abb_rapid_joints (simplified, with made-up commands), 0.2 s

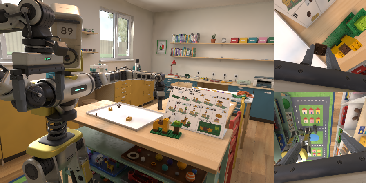R joints 18 134 4 107 138 -99 15, 279 -373 382, 0 0 -100, 0 -100 0, 110. L joints 113 81 -112 94 -89 87 34, 412 480 145, 7 3 -100, 37 -93 0, 31. Torso joints 454. Base. Camera 657 -727 514, -32 92 -21, 94 33 4
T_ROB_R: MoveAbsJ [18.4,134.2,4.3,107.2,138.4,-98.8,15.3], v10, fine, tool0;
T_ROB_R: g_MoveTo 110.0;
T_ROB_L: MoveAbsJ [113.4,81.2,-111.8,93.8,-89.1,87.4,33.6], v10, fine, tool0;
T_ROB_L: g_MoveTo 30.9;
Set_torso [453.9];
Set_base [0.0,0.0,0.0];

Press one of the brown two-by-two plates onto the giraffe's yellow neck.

T_ROB_R: MoveAbsJ [18.3,134.2,4.3,107.1,138.4,-98.8,15.3], v10, fine, tool0;
T_ROB_L: MoveAbsJ [111.5,74.4,-110.8,93.4,-86.5,85.8,26.9], v300, fine, tool0;
T_ROB_L: g_MoveTo 0.0;
